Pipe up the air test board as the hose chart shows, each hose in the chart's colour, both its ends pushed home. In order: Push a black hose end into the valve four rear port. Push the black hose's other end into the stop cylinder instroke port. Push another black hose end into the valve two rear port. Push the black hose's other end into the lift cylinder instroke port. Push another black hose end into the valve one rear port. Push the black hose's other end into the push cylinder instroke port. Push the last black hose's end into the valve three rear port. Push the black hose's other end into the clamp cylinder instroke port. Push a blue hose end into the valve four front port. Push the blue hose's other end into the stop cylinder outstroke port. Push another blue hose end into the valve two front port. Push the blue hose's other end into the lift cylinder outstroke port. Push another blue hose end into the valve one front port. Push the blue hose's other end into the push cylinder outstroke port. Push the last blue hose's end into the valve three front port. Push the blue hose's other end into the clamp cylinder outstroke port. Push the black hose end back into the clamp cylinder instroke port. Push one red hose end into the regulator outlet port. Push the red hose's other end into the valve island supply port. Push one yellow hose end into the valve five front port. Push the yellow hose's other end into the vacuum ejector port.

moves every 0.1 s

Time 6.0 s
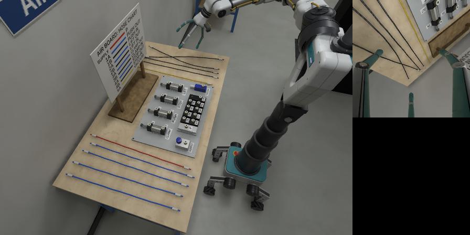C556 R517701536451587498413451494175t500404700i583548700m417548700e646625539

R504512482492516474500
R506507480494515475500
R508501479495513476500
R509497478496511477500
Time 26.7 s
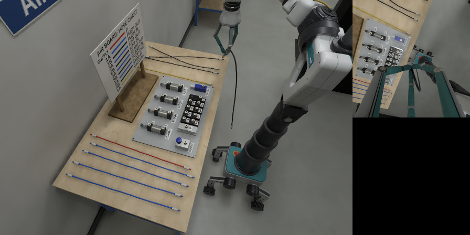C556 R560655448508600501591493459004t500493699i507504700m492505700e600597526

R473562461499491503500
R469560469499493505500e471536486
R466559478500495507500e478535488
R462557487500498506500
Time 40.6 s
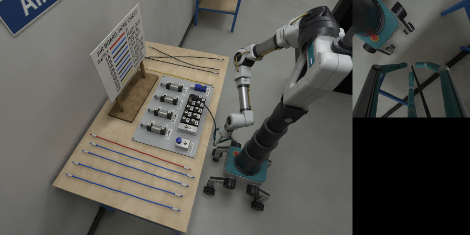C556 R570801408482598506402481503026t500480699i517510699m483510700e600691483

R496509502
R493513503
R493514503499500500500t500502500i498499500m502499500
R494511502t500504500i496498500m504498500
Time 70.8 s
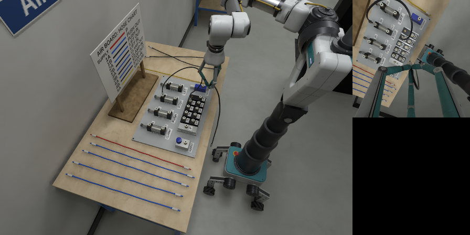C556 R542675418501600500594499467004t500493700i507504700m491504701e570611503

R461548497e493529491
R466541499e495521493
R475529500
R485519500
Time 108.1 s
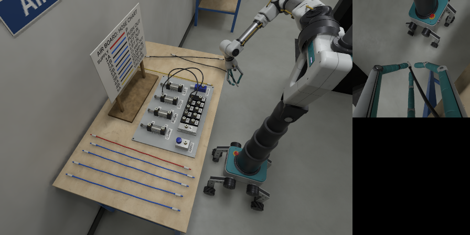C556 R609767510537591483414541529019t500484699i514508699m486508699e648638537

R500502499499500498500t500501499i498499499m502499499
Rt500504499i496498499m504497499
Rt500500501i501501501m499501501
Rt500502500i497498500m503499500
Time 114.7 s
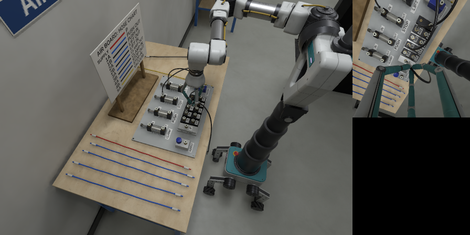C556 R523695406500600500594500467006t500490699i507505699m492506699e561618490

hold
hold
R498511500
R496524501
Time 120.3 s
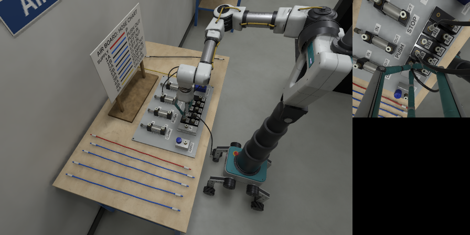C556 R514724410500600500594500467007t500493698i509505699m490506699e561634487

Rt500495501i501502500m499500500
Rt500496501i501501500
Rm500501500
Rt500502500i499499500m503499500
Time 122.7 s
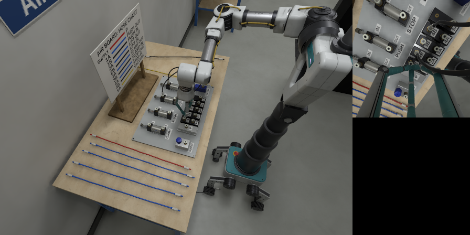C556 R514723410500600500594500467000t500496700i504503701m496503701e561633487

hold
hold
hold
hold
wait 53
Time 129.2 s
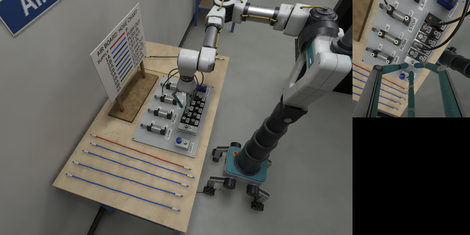C556 R514698404499600500594500465021t500482699i515508699m486508700e558621485

R516438505500516499500t500498500
R523444516500525499500
R529453526500535499500
R533460534500541500500e525473538
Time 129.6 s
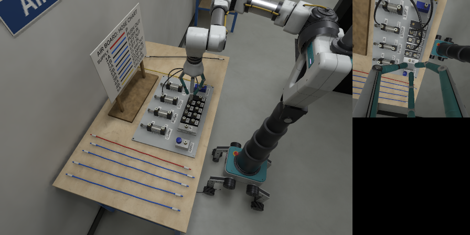C556 R522680410499600499579500438023t500482699i515509699m485509700e562611491

R535469541501544499500e530477542
R534475546500546499500
R533484551500546499500
R531491555500546499500
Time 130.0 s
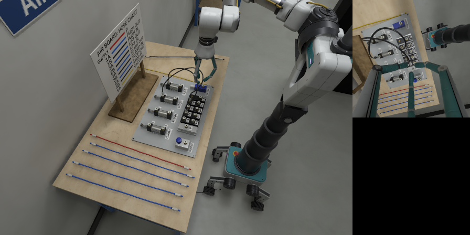C556 R533672426499600499536500407023t500482699i516509699m485509700e573604506

R530496557500545499500
R528498556500544499500
R525499549501539499500e547498536
R520499540501532499500
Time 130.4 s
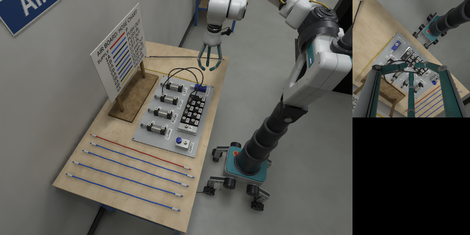C556 R543672446499600499487499401023t500482699i516509699m485509700e590604521

R514499527501522499500
R509499516500514499500
hold
R502499501
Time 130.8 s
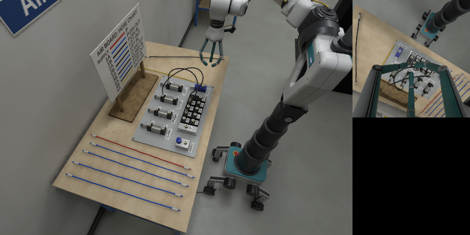C556 R545672452500600499471499404023t500482699i516509699m485509700e598604526

hold
hold
B498501500
B493505500
B486511500
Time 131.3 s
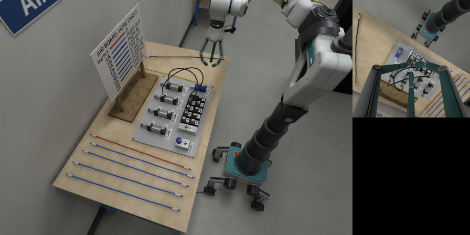C556 R546672451500600499471499404023t500482699i516509699m485509700e599604525

B478517500
B470523500
B463528500
B458532500
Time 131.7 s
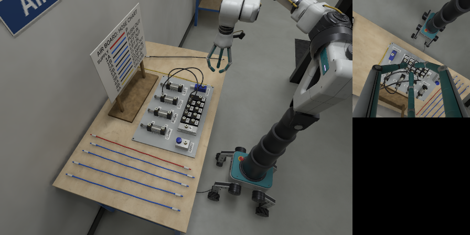C556 R555672438500600499471499404023t500482699i516509699m485509700e606604512

B453535500
B449538500
B446540500
B445541500
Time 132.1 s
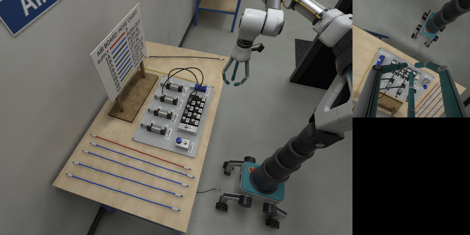C556 R571672416500600499471500404023t500482699i516509699m485509700e622604490

B444542500
B445541500
B447540500
B451537500
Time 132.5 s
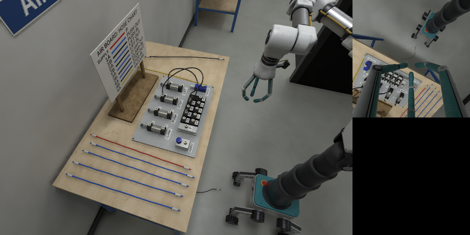C556 R588671392500600500471500404023t500482699i516509699m485509700e640604467

B454534500
B459530500
B465526500
B473521500
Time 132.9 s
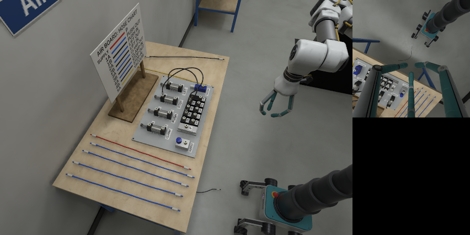C556 R601671374500600500471500404023t500482699i516509699m485509700e654604449

B480516500
B487510500
hold
hold
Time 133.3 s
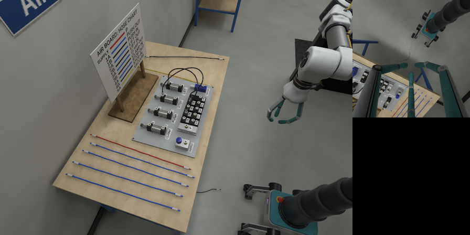C556 R606671368500600500471500404023t500482699i516509699m485509700e659604443

hold
hold
hold
hold
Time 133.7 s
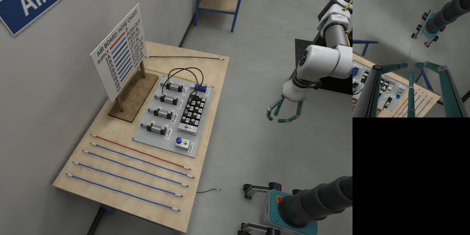C556 R606672369500600499471499404023t500482699i516509699m485509700e658604443

hold
hold
hold
hold
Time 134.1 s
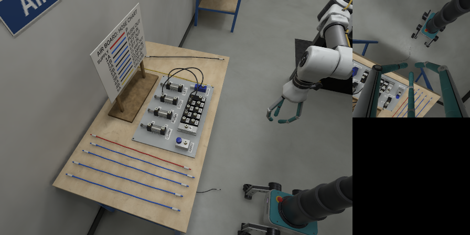C556 R605672368500600499471499404023t500482699i516509699m485509700e658604443

R499512499
R496528500500499500500
R492549501500498500500
R489563502500497500500
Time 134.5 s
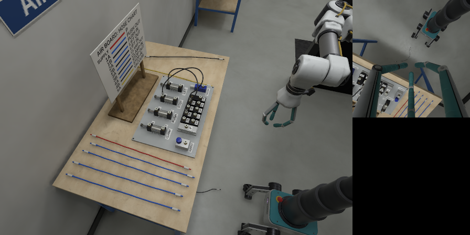C556 R604682369500600499472500404023t500482699i516509699m485509700e657609443

R488574502501496500500e496538499
R487579502501496501500e496541497
R487582501501496501500e495541495
R488583502500496501500e497543494
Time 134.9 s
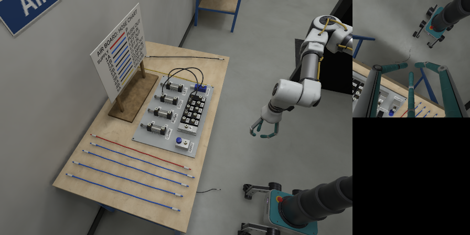C556 R599710370501600500476500403023t500482699i516509699m485509700e654622441

R490584502500496501500e497543492
R492584502500496501500e498542491
R495584501e498541489
R497584500500497501500
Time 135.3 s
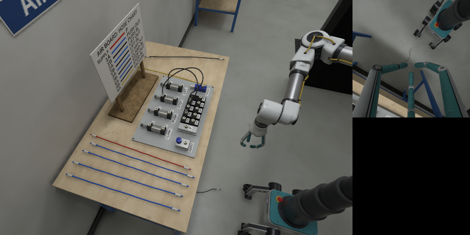C556 R596739371501600500480500402023t500482699i516509699m485509700e652636437

R498584500500497502500
R498584500500497502500
R498584500500497502500
R499583500e497541476
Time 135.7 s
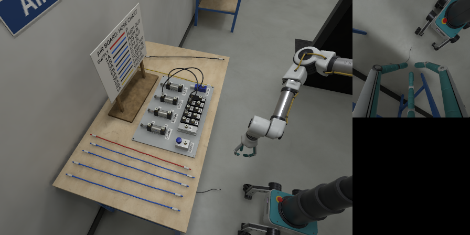C556 R595768371501600500484500401023t500482699i516509699m485509700e651651431

R498582499500498501500
R498580500500497501500
R498572500
R500560500501498501500
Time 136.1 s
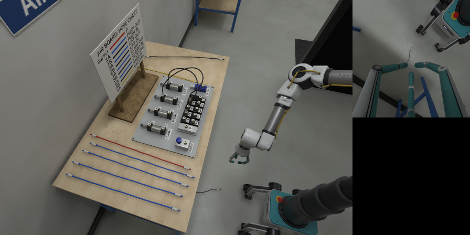C556 R594795371501600500487500401023t500482699i516509699m485509700e649665421

R500541500
R500525499
R499511499
R500504499
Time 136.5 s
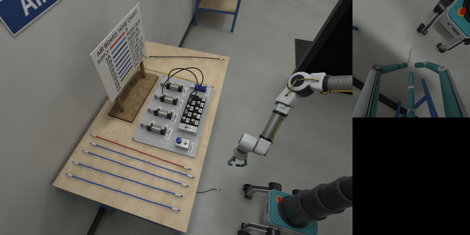C556 R594804371501600500487501401023t500482699i516509699m485509700e649672414

hold
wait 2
R501500499
R501504499e502506501
R501508499e504513501
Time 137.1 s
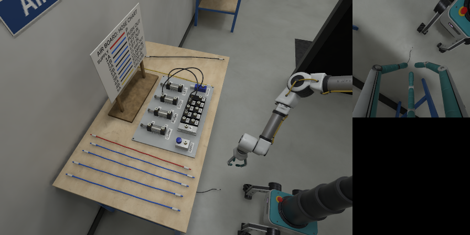C556 R594804371500600501487501401023t500482699i516509699m485509700e649673414

R501512499e506519502
R501515499e507523502
R501520499e507527501
R501524499e507531501
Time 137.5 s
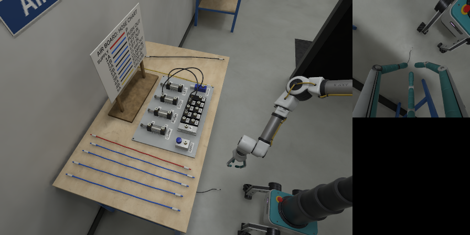C556 R594809371500600500487500401023t500482699i516509699m485509700e651680415

R500527500e506533500
R500530499e506535499
R501532499e506536498
R501531499e505535498
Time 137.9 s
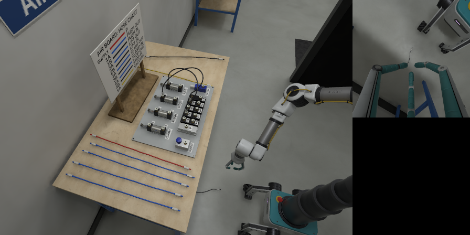C556 R594820371500600500487500401023t500482699i516509699m485509700e653692414

R501529499e504533500
R501526499e503531502
R501527499e503532502
R501527499e503532502
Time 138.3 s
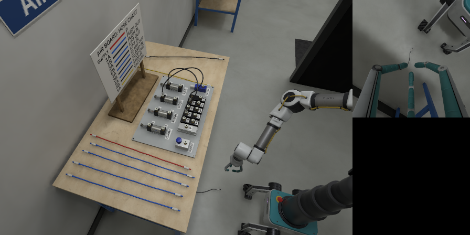C556 R594830371500600501487501401023t500482699i516509699m485509700e654703414

R501528499e503532501
R501526499e502531502
R501527499e502531502
R501526499e502531503
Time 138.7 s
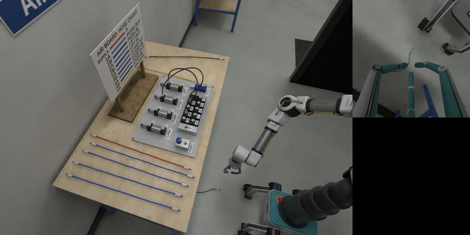C556 R595840371500600501487501401023t500482699i516509699m485509700e655714415

R501525499499500500500e502531503
R501524499e502530503
R501525500e501529503
R501525499500500500500e500529503
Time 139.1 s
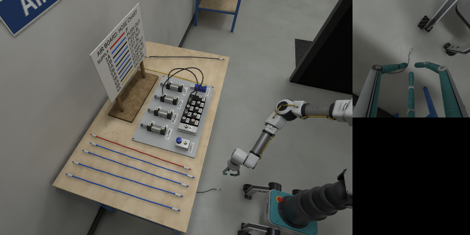C556 R595849371500600500488500401023t500482699i516509699m485509700e655724416

R501525499e500530503
R501524499e500530503
R501524499e501530503
R501525499e500530503
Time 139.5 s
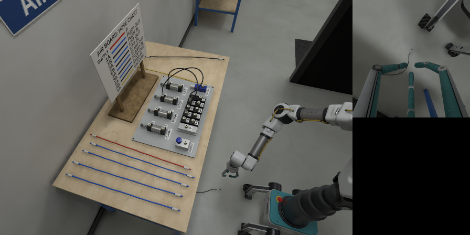C556 R595858371501600500488500401023t500482699i516509699m485509700e656734417

R501525499e500530504
R502526499e500531503
R501525499e500531503
R501525500e500530504
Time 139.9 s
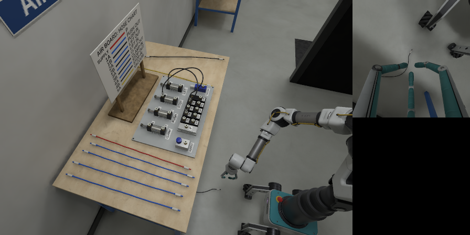C556 R595867371501600500488500401023t500482699i516509699m485509700e656745418

R501524500500500499500e499530504
R501525500e499531504
R501524499e500531505
R500524499e500531505
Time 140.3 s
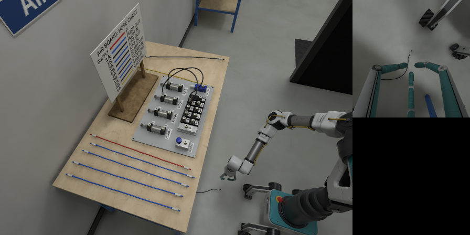C556 R596876371502600499488500401023t500482699i516509699m485509700e656755419

R500524500e500531505
R501524499e500531505
R500525500e500532505
R500526500e500532505
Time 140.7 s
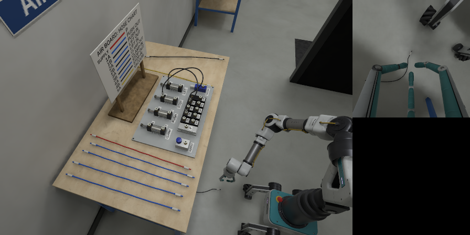C556 R596885371502600499488500401023t500482699i516509699m485509700e656766421

R500525500e500533505
R500525499e500533505
R500525499e500533505
R500525499e501533504
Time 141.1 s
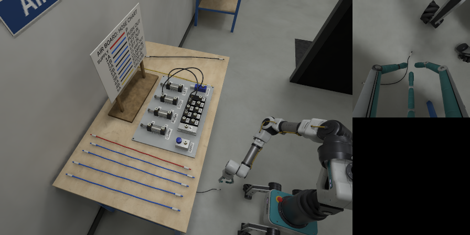C556 R595894371502600499488500401023t500482699i516509699m485509700e656777423

R499524500501500501500e502533504
R499521501e502532505
R499518500e502531507
R498513501e502526506
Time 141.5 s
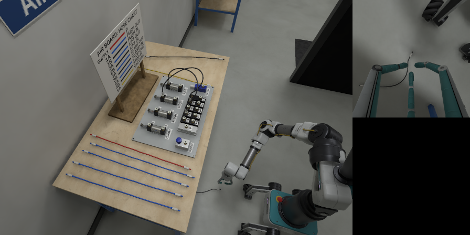C556 R595901371501600500488500401023t500482699i516509699m485509700e656788425

R498509500e502519503
R498505500500500501500e503512500
R499502500e503506498
hold
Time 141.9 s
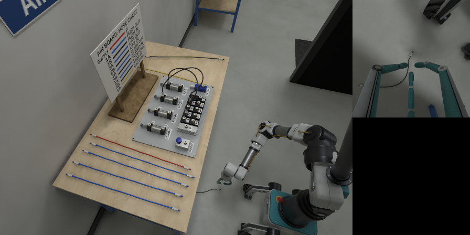C556 R594904371500600500488500401023t500482699i516509699m485509700e657793425

hold
hold
R501501499
R503508499e505513497
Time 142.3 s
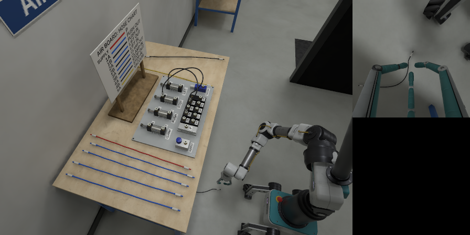C556 R594904371500600500488500401023t500482699i516509699m485509700e657793425

R505517498500500499500e509526495
R506528498e512538493
R503532498500500499500e511541492
R502531499e509540493
